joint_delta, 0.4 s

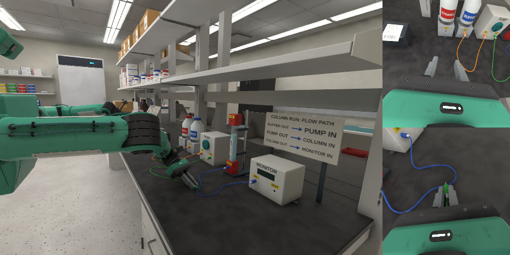R joints 92 16 -116 82 -126 100 131, 710 -198 915, 39 -71 -59, -88 -48 0, 12. L joints 62 82 -57 124 -126 49 44, 607 398 1093, 84 -12 -53, -15 -99 0, 43. Torso joints 628. Base. Camera 358 -808 1293, 47 86 -18, 88 -48 2

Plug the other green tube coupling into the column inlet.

R510506506505505496487488 B500500500
